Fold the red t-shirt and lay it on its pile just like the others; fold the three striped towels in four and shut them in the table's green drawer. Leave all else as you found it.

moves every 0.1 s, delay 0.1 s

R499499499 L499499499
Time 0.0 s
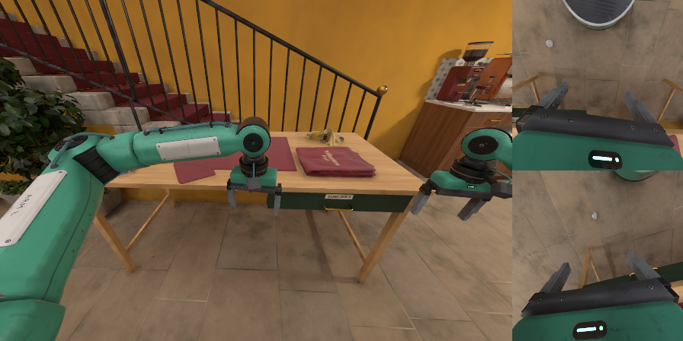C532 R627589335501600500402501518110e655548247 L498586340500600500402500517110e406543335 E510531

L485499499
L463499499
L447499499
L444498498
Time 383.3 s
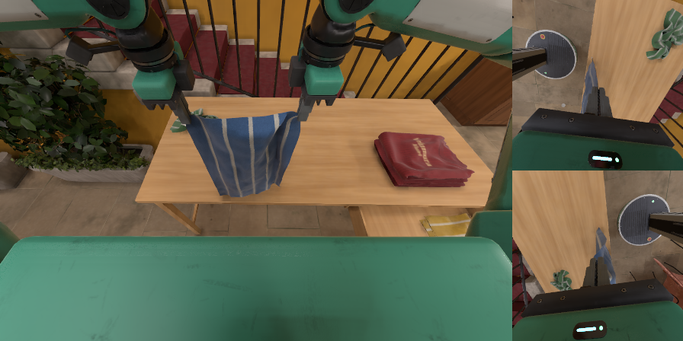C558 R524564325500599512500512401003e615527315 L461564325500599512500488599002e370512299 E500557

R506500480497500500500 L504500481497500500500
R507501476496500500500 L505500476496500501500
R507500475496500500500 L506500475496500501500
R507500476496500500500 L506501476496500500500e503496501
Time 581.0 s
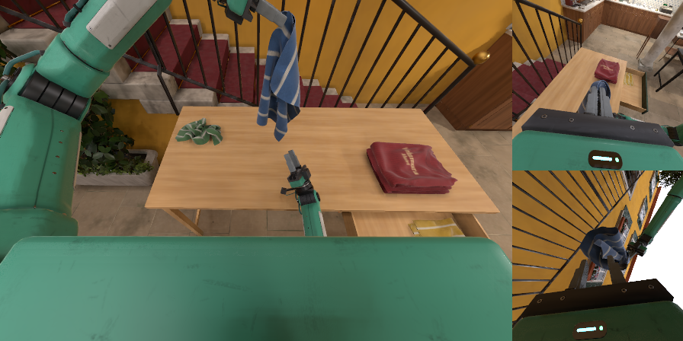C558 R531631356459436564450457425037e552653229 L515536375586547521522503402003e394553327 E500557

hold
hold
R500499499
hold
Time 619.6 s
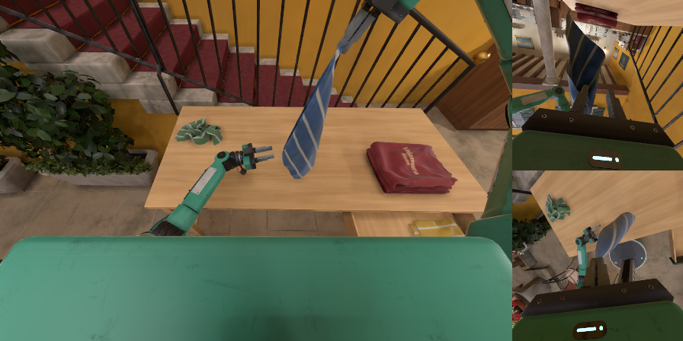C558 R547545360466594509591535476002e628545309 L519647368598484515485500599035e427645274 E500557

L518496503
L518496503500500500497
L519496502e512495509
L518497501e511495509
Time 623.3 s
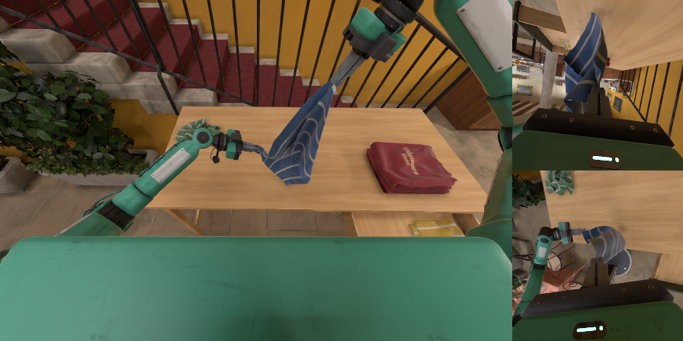C558 R548561353463593505592536518002e635557303 L500632360591541510489500599002e388625287 E500557

R501519492503490501500 L473484490499503515500
R500520492503491501500e506509492 L473483490499502514500
R501519492503491500500 L473483489499502514500
R501519491503490500500 L472483489499502515500
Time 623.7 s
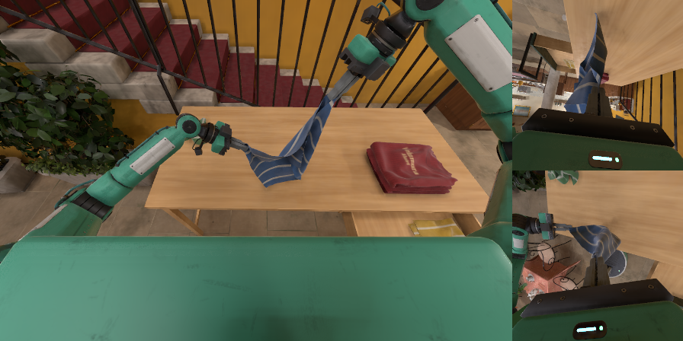C558 R549570350461592503587536532002e638561299 L488625356580560507492499600002e378614291 E500557

R501519491502491501500 L472484490499502515500
R501520492502491501500 L472484490498503515500
R501520492503490501500 L473483489498503515500
R501520492503490501500 L473484489499502515500
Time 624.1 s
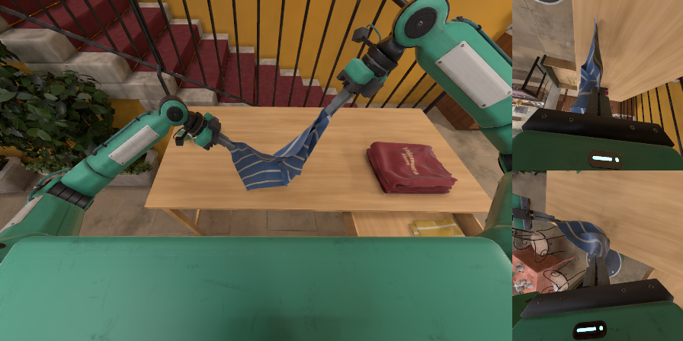C558 R549579347460592501582536546002e640566296 L476618352565576503495500600002e371603294 E500557

R501521492504490501500 L474485488500502515500
R500522491504490501500 L474486488500502515500
R500522491504490501500 L475486488500502515500
R501522492504489501500 L474485487499501515500
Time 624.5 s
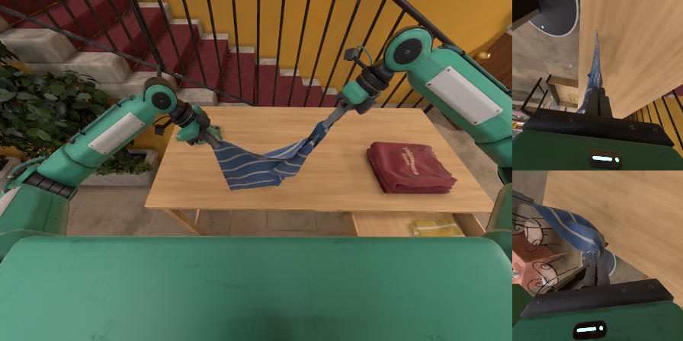C558 R550589344458591499573534560002e642570291 L464611347546589502497499600002e367593297 E500557

R500520492503490502500 L475485488499501514500
R500515493503492501500e503504494 L481489491500502511500
R500510495502495501500e502501496 L487493493500501508500
R497507496502495500500e494516502 L490494494499501506500
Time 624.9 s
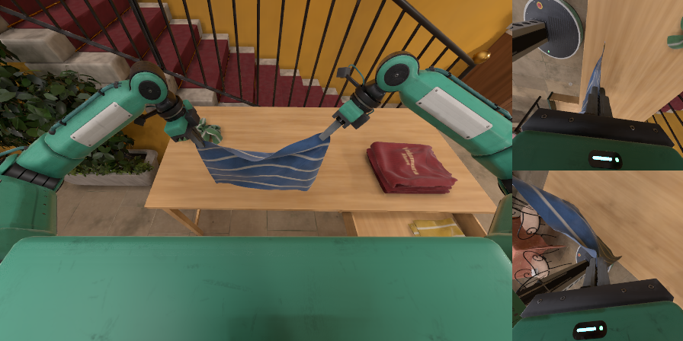C558 R550598342457590498562532571002e644574287 L454606343527596501499499600002e364585298 E500557

R494506496502494500500e480547507 L491494495499501505500
R498508496501496500500e469571503 L490494495500501505500
R504508497e474557498 L493495496500500504500
R504504497e487526498 L497497497500500502500
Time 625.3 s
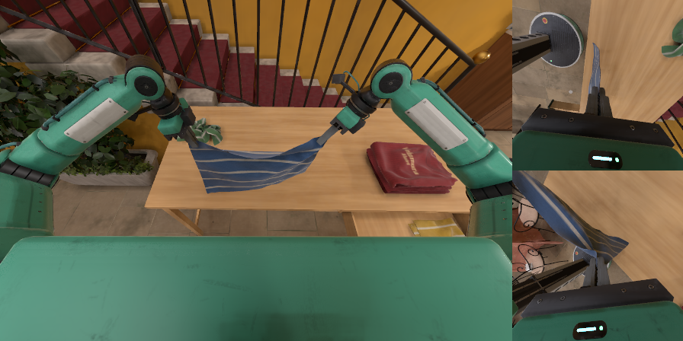C558 R549601340457590497557530576002e637591288 L450603341519598500500500600002e364583299 E500557

R502500498500500500500
hold
hold
hold
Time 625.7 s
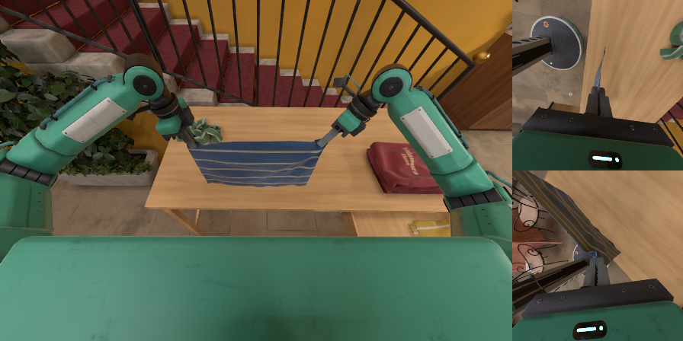C558 R550603340456590497557531576002e634598287 L449603340517598500500500600002e363582299 E500557

hold
hold
hold
hold
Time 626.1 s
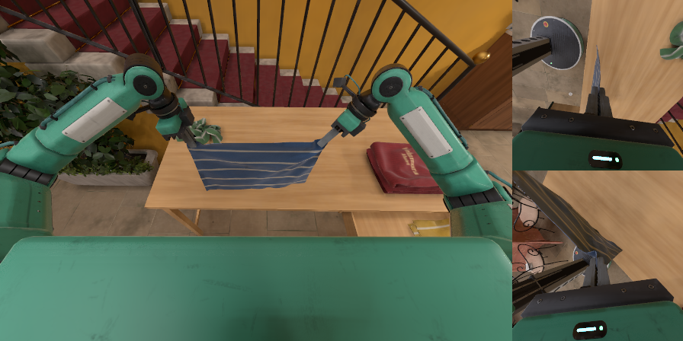C558 R550603340456590497557531576002e634598287 L449603341518598500500500600002e364582299 E500557

hold
hold
hold
hold
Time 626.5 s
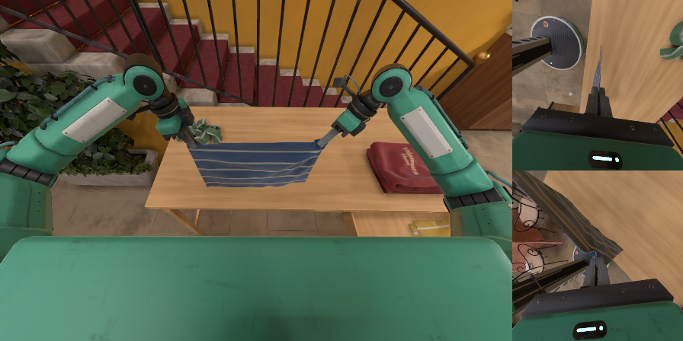C558 R550603340456590497557531576002e634598287 L449603341518598500500500600002e363582299 E500557

hold
hold
hold
hold
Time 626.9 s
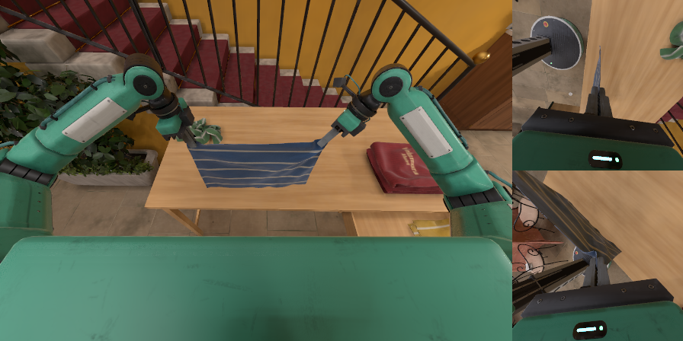C558 R550603340456590497557531576002e634598287 L449603341518598500500500600002e363582299 E500557

hold
hold
hold
hold
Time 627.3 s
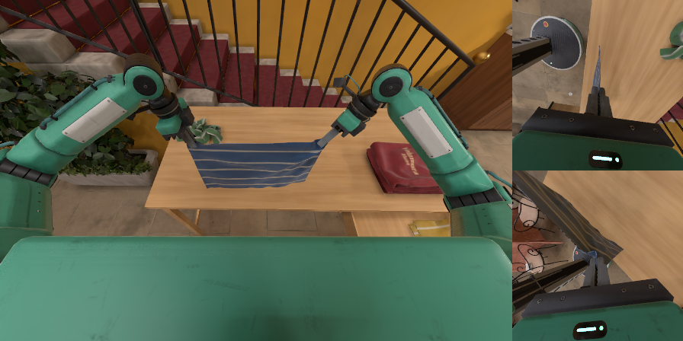C558 R550603340456590497557531576002e634598287 L449603341518598500500500600002e363582299 E500557

hold
hold
hold
hold
